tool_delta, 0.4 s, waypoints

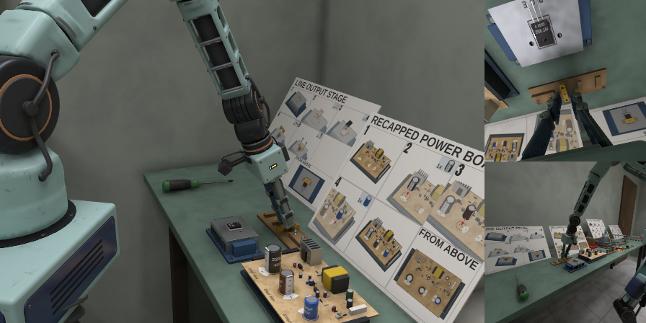R 99 475 971, 34 93 14, -38 0 93, 22. Base. Camera 522, 0 34 94, 100 -1 0

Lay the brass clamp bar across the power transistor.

R502500505500500500500 B500500500
